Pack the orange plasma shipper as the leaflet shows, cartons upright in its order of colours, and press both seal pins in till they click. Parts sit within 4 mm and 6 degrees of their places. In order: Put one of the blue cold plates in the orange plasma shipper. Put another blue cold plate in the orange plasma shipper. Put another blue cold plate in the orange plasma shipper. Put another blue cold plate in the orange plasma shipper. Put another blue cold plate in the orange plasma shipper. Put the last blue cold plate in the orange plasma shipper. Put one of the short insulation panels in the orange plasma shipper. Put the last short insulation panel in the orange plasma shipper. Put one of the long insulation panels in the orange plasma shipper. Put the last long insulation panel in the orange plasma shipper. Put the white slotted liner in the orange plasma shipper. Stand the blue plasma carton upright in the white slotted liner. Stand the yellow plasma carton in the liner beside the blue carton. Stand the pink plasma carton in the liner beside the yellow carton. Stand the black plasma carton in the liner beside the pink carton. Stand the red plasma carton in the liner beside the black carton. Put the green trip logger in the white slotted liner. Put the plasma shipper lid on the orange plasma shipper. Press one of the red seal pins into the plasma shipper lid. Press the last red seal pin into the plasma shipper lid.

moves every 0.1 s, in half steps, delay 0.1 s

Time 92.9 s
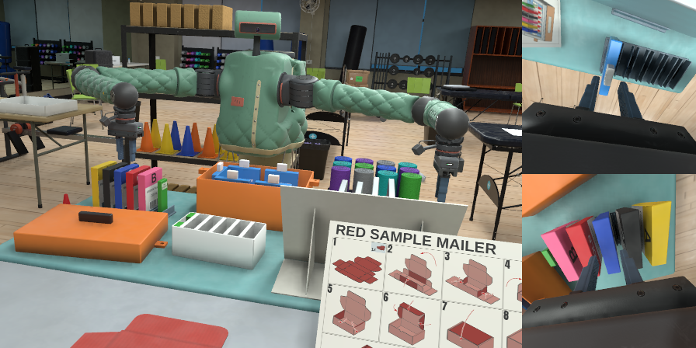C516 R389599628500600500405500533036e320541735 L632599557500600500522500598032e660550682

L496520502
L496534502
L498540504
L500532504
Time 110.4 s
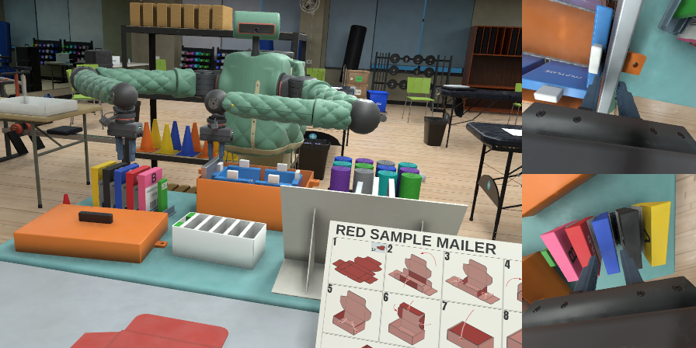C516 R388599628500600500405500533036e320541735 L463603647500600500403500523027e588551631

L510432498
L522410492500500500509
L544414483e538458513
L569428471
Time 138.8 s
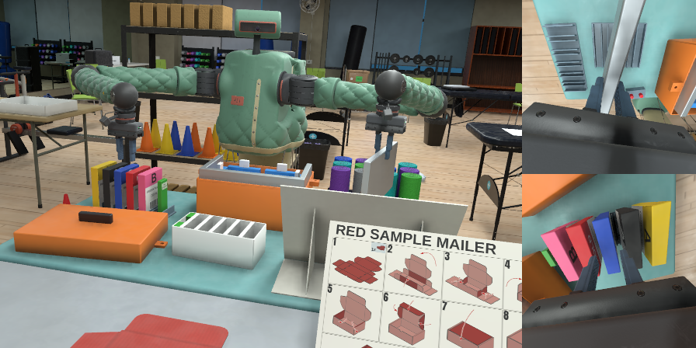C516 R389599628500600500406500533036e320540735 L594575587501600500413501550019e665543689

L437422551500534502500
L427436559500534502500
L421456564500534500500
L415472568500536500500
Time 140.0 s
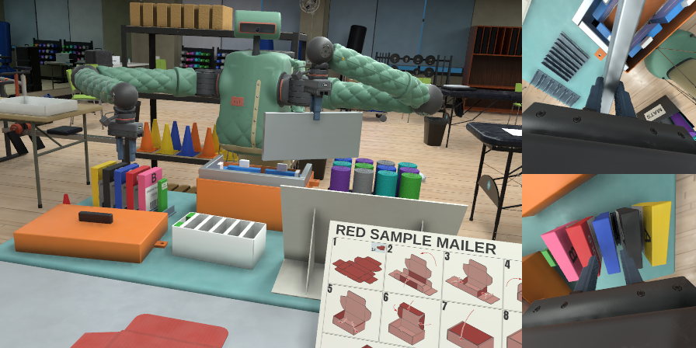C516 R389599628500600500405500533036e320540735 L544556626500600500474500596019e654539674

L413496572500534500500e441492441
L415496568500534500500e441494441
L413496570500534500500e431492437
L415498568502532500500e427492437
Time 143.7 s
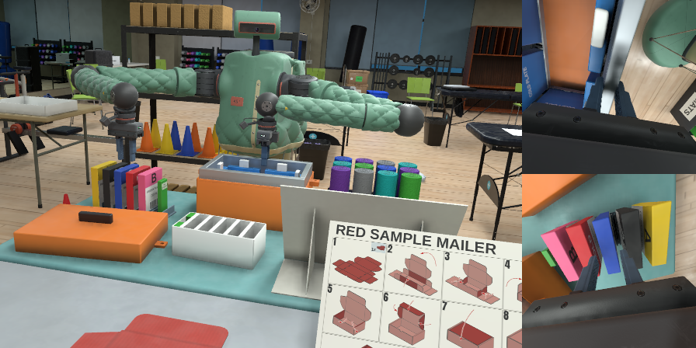C516 R389599628500600500405500533036e320539735 L508604654500600500522500597019e633556655

hold
hold
L498494504
L498482504
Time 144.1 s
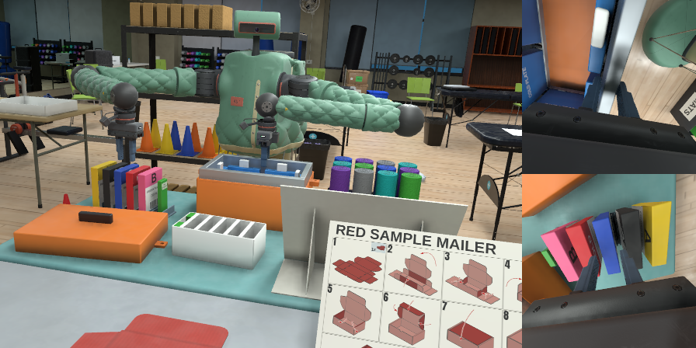C516 R389599628500600500405500533036e320539735 L508605654500600500522500597026e633556655

L498464500e490480492
L496438490e490472490
L492420478500498500500
L483426454500486500500
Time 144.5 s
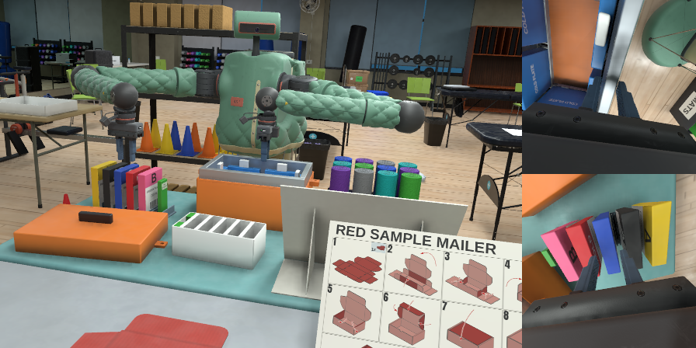C516 R389599628500600500405500533036e320540735 L507597653500600500522500597026e633552654

L475448430500474498500
L472472415500468498500
L470488411500464500500e457500471
L472496411498464500500e459500473
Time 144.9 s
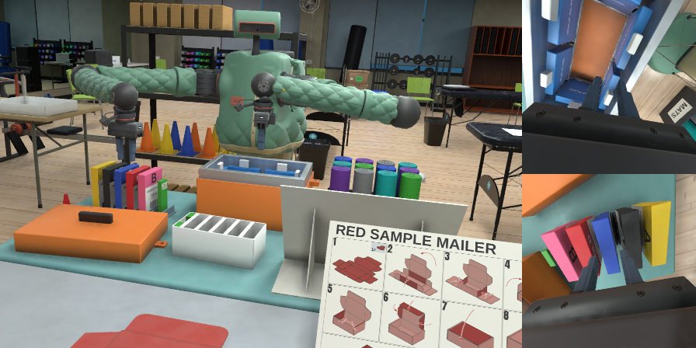C516 R388599628500600500406500533036e320539735 L503586639501600501506499600026e626548649

L470496411498464500500e453500471
L470496413498464500500
L470500409498464500500
L472502411498464502500
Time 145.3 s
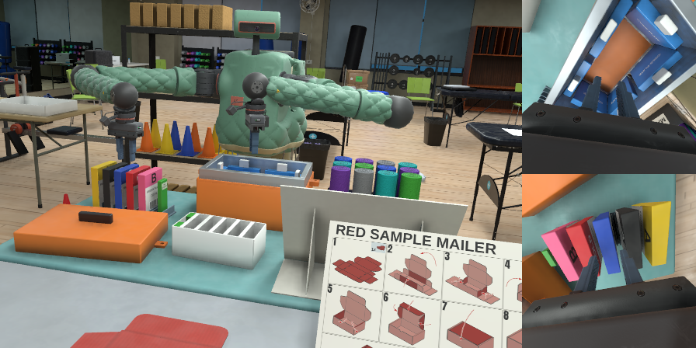C516 R389599628500600500405500533036e320539735 L496586619501600501478499598026e618547644

L472506411498464502500
L470514411498464500500e441506471
L472522413498464500500e441508473
L472530415498464500500e440518475
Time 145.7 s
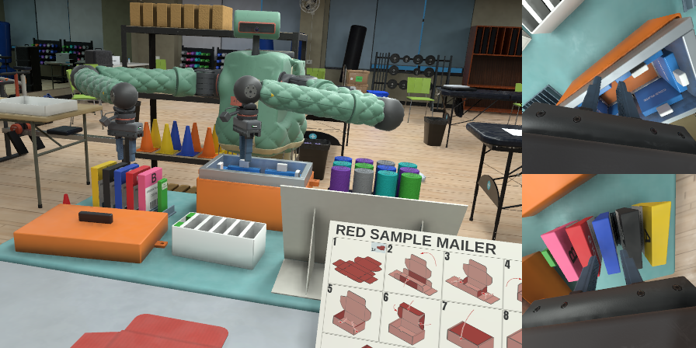C516 R388599628500600500406500533036e320540735 L490588599500600501453499588026e608548639

L474536419498464500500e442516477
L474546421498462500500
L474544421498464500500
L476548422498464500500
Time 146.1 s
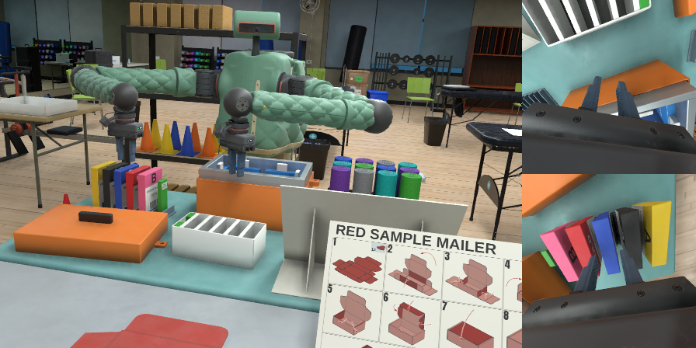C516 R388599628500600500405500533036e320540735 L484596580500600501430499572026e598551635

L475548424498464500500
L475548426498464500500e428526483
L475548428496466500500e424520483
L477542434496468500500
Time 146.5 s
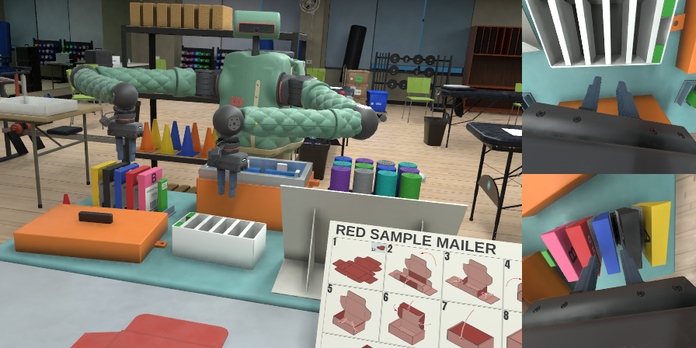C516 R388599628500600500405500533036e320539735 L478607563500600502413500550026e585556631

L483534444498474500500
L489524462498482500500
L492514478498488500500
L498506492
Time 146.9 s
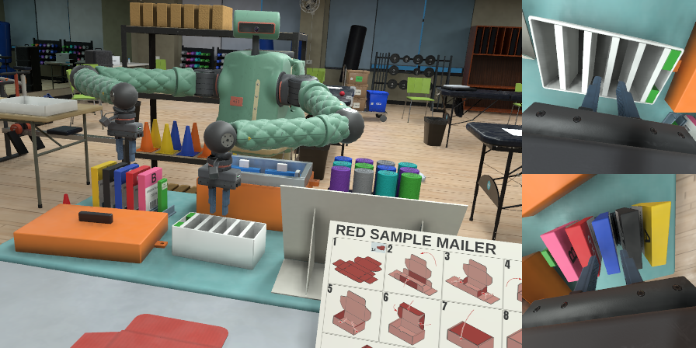C516 R388599628500600500405500533036e320539735 L474615550501600501405500532026e574559629

L500500500
hold
hold
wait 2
L504496502
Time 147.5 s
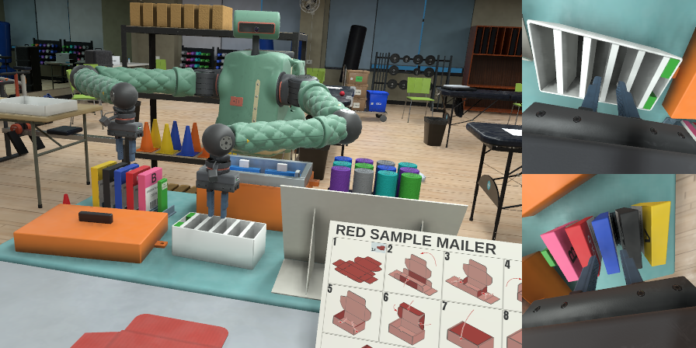C516 R388599628500600500406500533036e320539735 L473616549501600500405500530026e573559628

L506496500
hold
L500498502
hold
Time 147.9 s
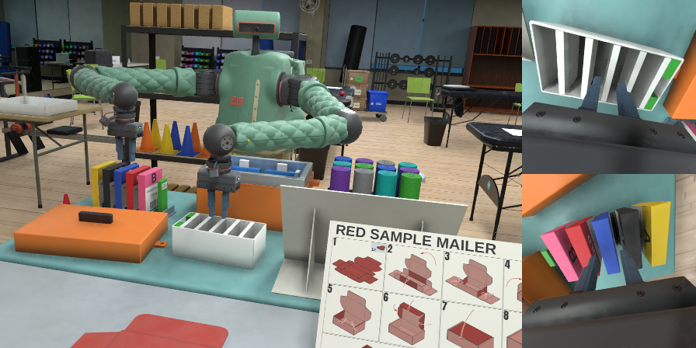C516 R388599628500600500405500533036e320539735 L474616548501600500405500530026e573559629

hold
L502508502500498502500
L502522502
L500538502
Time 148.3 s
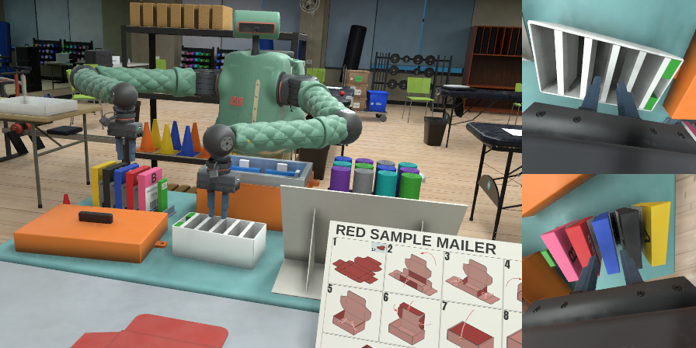C516 R388599628500600500405500533036e320539735 L474618549500600500404500529026e573561629

L500544502e476526500
L500538502e478518500
L502520502
L500506504
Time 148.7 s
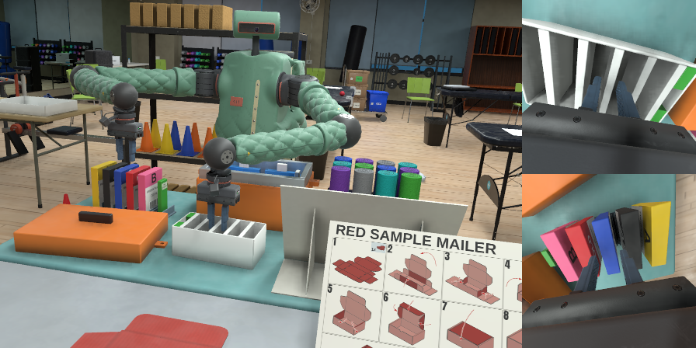C516 R388599628500600500405500533036e320539735 L474626548500600501404500529026e573563629

L502498502
hold
L500498502498500500473
L500498502
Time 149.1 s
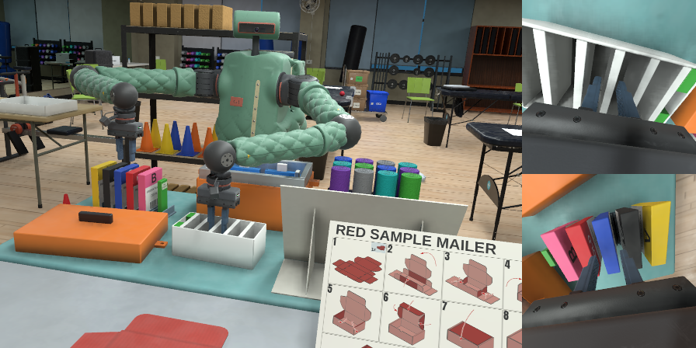C516 R388599628500600500405500533036e320539735 L474627549500600500404500529026e573564629

L502496502500500500500
L502496502
hold
hold
L500480502
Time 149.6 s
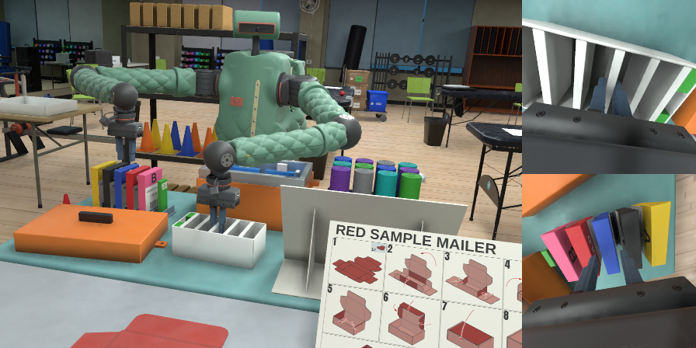C516 R388599628500600500405500533036e320539735 L474628549500600500404500529011e573564629

L500458502
L502426506
L506402514
L507394526e504460498
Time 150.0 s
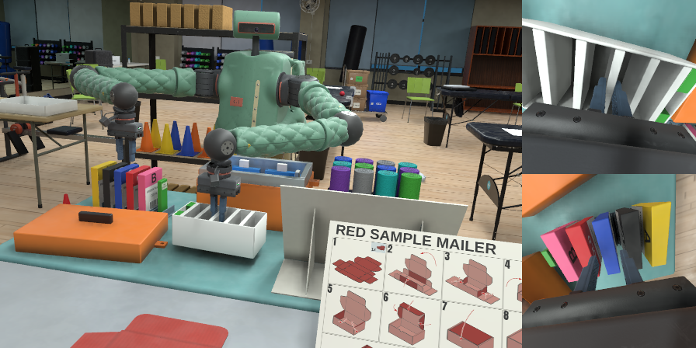C516 R388599628500600500405500533036e320539736 L474617549500600500404500529011e574561629

L509394534500498500500e510458500
L513394540e512460500
L515396544502498500500
L517400550
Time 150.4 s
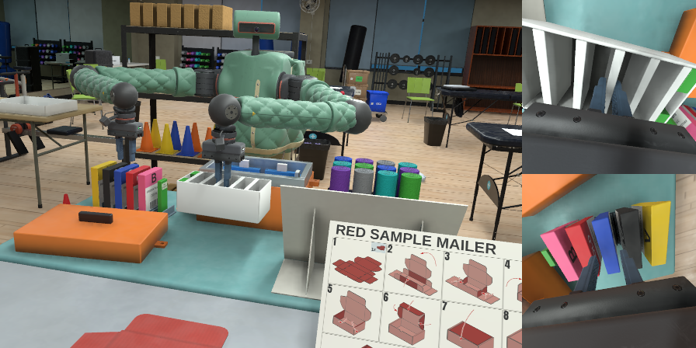C516 R388599628500600500405500533036e320539736 L477594557500600499404500528011e580551629

L519410560500498500500
L525426576500498500500
L530446591502498500500e542488513
L532468601502498500500e552496517
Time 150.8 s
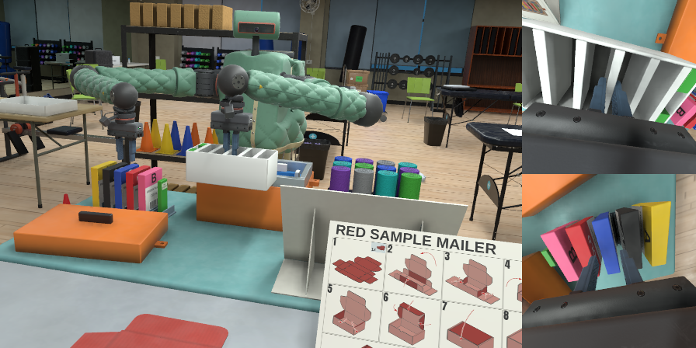C516 R388599628500600500405500533036e320539735 L481577571500600499404500526011e589544632

L532484605e554506519
Re506510488 L534492607502498500500e554508521
L534500609502498500500e550510521
L532498607502498500500
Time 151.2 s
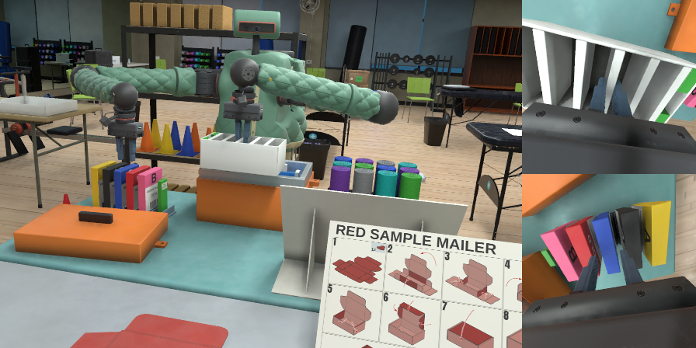C516 R389599628500600500405500533036e320539735 L489574593500600499403500525011e604543637

L534496609502498500500
L534498607502498500500
L532500605500498500500e538506521
L528510593e534506519
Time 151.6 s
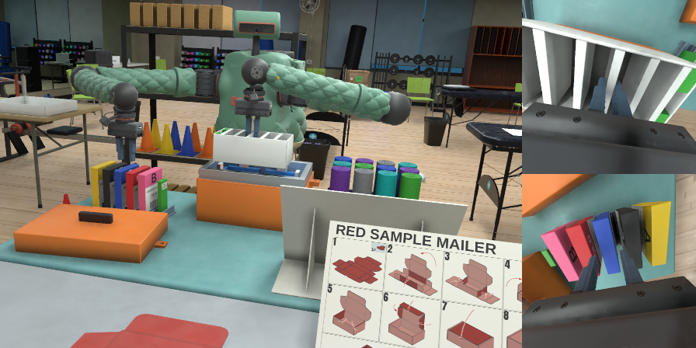C516 R389599628500600500405500533036e320540735 L496574616499600499403500523011e616544643

L523522574502498500500e522510514
L511528544
L502522516
L500512506
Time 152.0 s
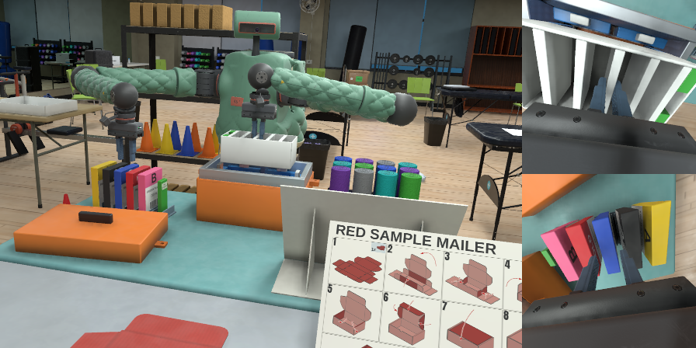C516 R389599628500600500406500533036e320540735 L500579629499600500402500522011e623545647

L500502504
hold
hold
hold
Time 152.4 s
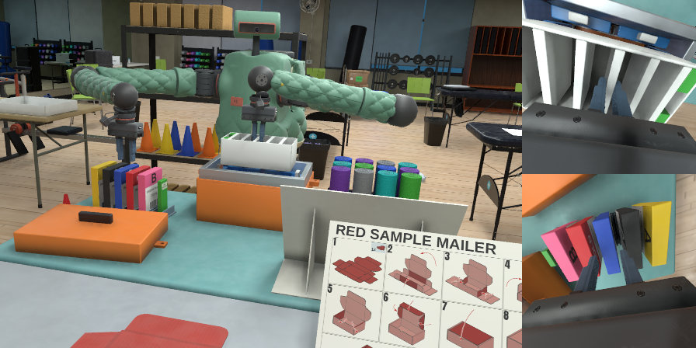C516 R389599628500600500405500533036e320540735 L500580629500600500402500522011e623546647

hold
L498496502
hold
L498496502
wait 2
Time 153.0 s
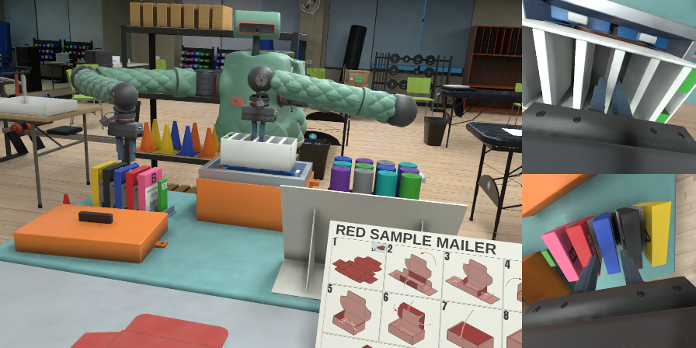C516 R389599628500600500405500533036e320540735 L500581629500600500402500522011e623546647

R500508502 L500512504
R500522502500498500500 L500530504
R500534500 L500550504
R498540500 L500566502
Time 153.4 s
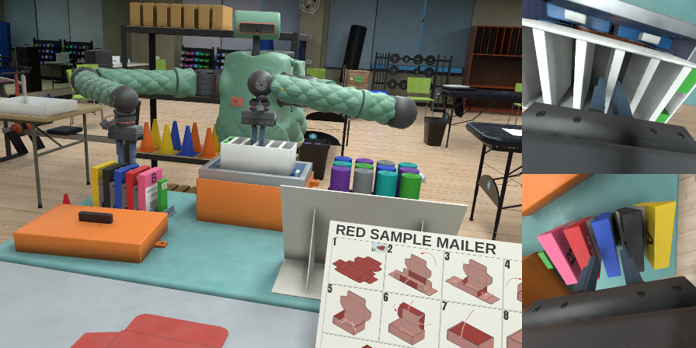C516 R389602628500600500405500532036e320542735 L500585629500600500403500522011e624548647

R498536502 L500576502
R500522504500500500464 L498576504e496532500
L500574504e494530500
R500500502 L500572504e494534500
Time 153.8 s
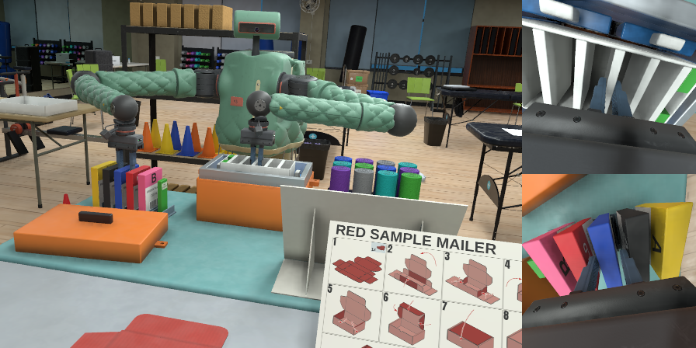C516 R388609628500600500405500532036e320545735 L500603629500600500403500522011e624555648

R500498502 L500562504e490528498
L500548502
L498534500
L500524502
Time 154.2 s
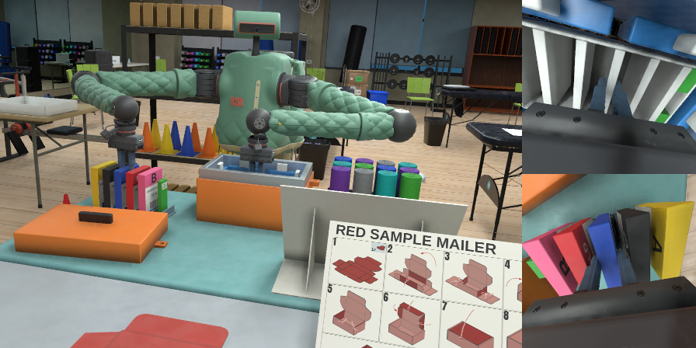C516 R389609628500600500405500532028e320545735 L500617629500600500403500522011e625560649

L500518502
L500516502
hold
L498498504
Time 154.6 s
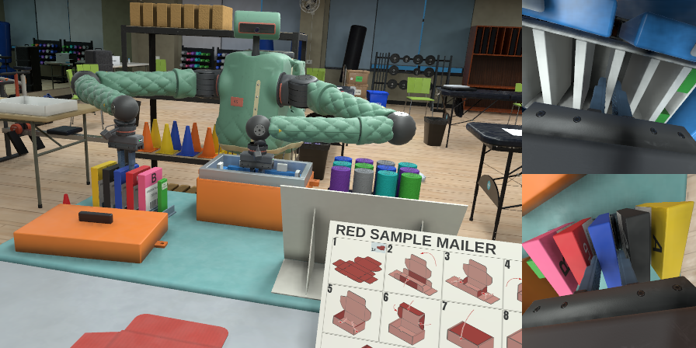C516 R389609628500600500405500532028e320545735 L500621629500600500402500522011e625563650

hold
hold
L500496502
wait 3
R500480502 L498496502500500500511
R500458502 L498494502
R500424502 L500482502
R500400504e506462492 L504462502
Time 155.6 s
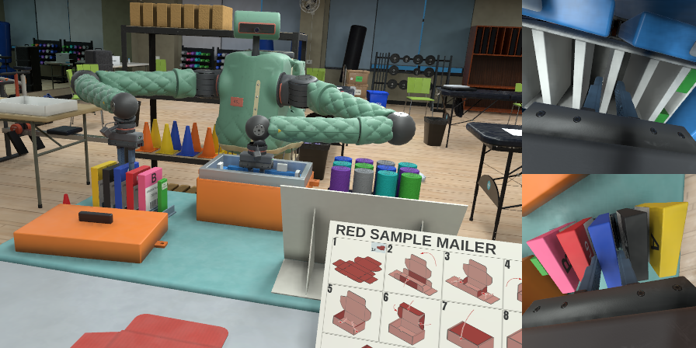C516 R388605628500600500405500532028e320544735 L500621629500600500403500522022e625563649

R500384502e508454490 L512432502
R500382502e510456488 L528412499500500500518
R502384502e512458486 L552414493
R508386502e516456482 L574426491
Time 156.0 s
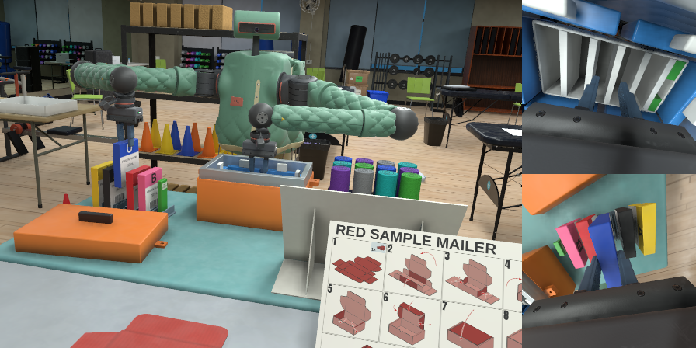C516 R389583628500600500405500532028e320534735 L503608629500600500402500522041e628557651

R528390501e523456474 L586432490
R550404499e531460463 L590434488
R576432498e539472449 L590438488500500498500
R596456498500498500500e545478441 L592440486
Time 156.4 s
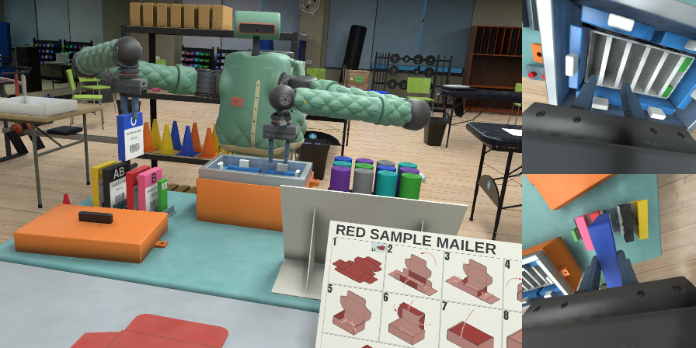C516 R395560628500600500405500532028e324524732 L521593626499600500403499522040e642550662

R608478500500496500500e549486437 L594446486
R608490500e551492437 L594456488
R608498500500498498500e553496437 L600466488
R606496500e557498435 L602476486
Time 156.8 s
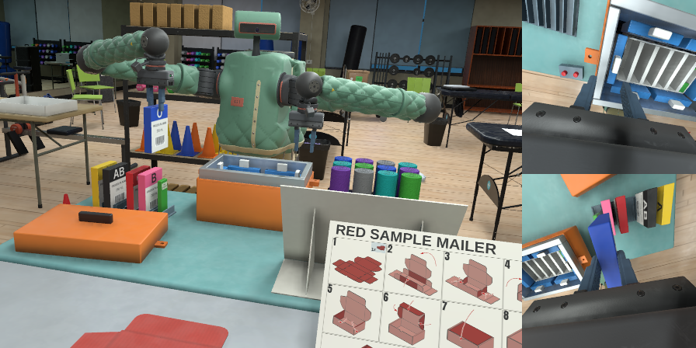C516 R418555627500600500405500530028e334519720 L542582623500600500403500522040e655546676

R608496500500498500500e563498433 L604486486
R610496500500496500500e567494435 L608494486
R610496500e569496437 L608498486
R610496498498498500500e575494437 L604496486
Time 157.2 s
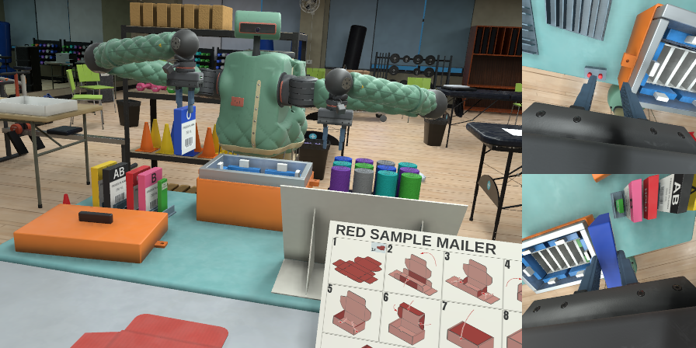C516 R442555626500600501404500528028e346517707 L565579619500600500403500522040e667545692

R608496498498498500500e577496439 L594496488
R606494500500496500500e581496442 L580496492
R608494500e585496444 L554494493
R610496500500498498500e589496446 L534496497
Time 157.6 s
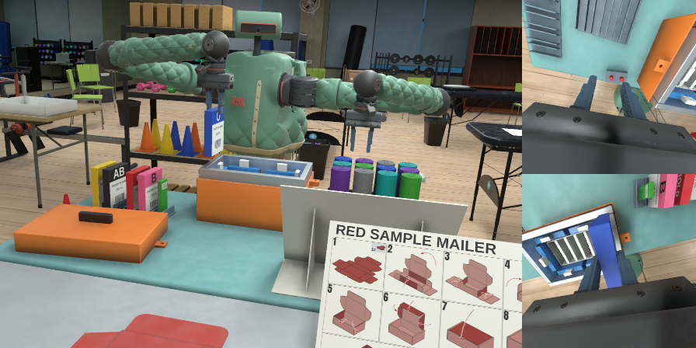C516 R466555626500600500404500527028e361514695 L587579616500600500403500522040e674544706

R608496500498498498500e593498448 L514496500
R608496500498498500500e595498452
R608494500500496500500e599500454
R606496500e601500458
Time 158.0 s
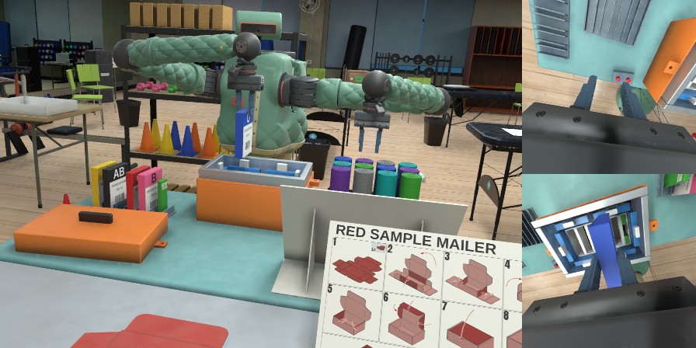C516 R491555625500600500403500525028e380512685 L592579615500600500403500522040e675544708

R606504502e601504462
R604516502498498500500e603512464
R590542500e585528470
R574566501e573542471 L498496502
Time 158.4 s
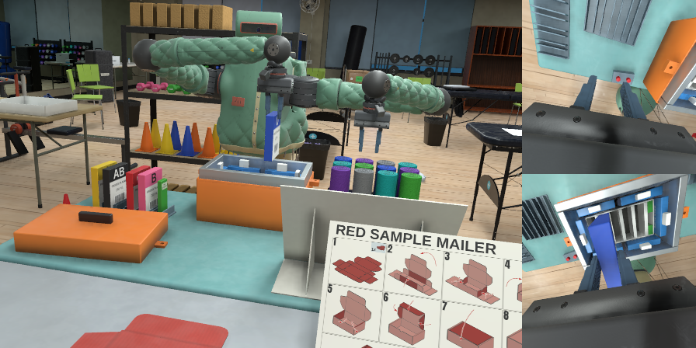C516 R515557624500600500403500523028e400512678 L592579615500600500403500522040e675544708

R542578501500498498500e548550477
R516574502e524548484
R502556502
R498532504
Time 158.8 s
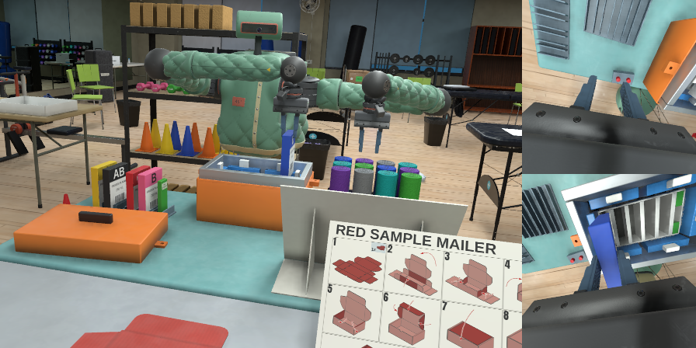C516 R526574624500600500402500522028e409520674 L591580615500600500403500522040e675544708

R498512504
hold
hold
hold
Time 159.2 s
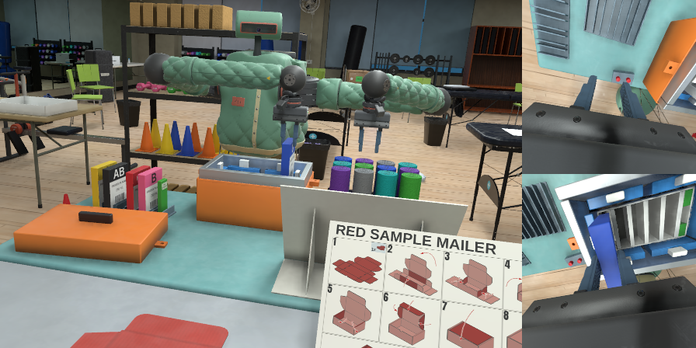C516 R526579624501600500402501522028e409523673 L592579615500600500403500522040e675543708

hold
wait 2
R498494504 L498494504
hold
hold
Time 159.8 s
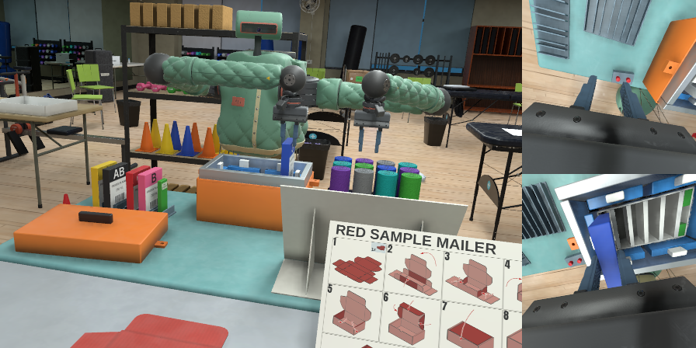C516 R526579624501600500402501522028e409523673 L591579615500600500403500522040e675544708

hold
R498504500
R498512500500502502500
R500516502
R500520502
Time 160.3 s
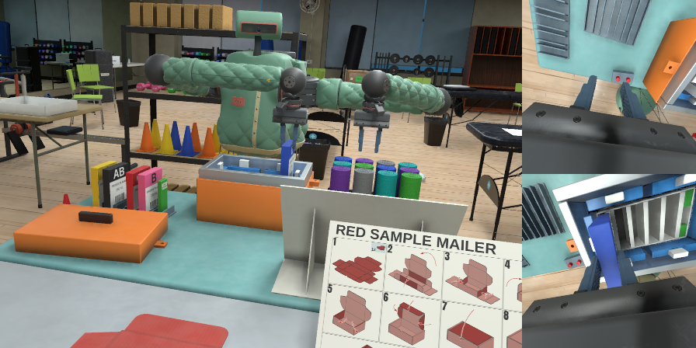C516 R526581623500600500403500523028e409523673 L591579615500600500403500522040e675544708

R498530502
R498540504
R498550504e510532494 L498496502
R500556502e512534494
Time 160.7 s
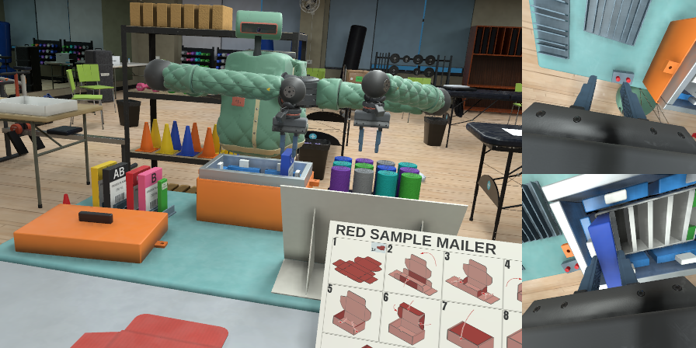C516 R526589623500600500403500523028e409528672 L591579615500600500403500522040e675544708

R500554502e512536494
R498546502
R498532504
R500520504
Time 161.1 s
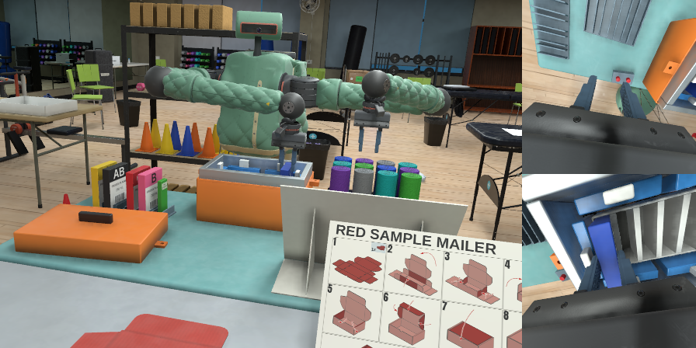C516 R526602623500600500403499523028e409533672 L591579615500600500403500522040e675544708

hold
R498498502
hold
hold
R498500502500500500510
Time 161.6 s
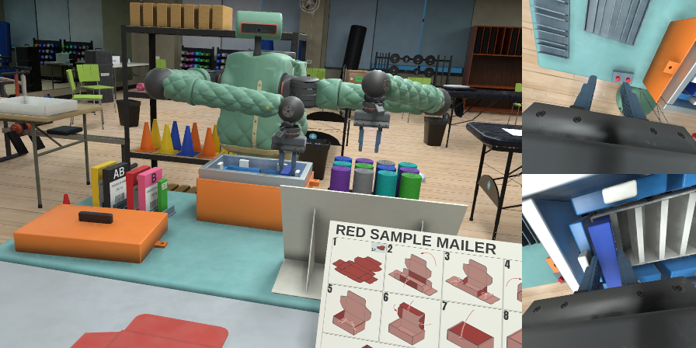C516 R526603623500600500403500523028e409535671 L591579615500600500403500522040e675544708

R498500502500500500505
hold
hold
hold
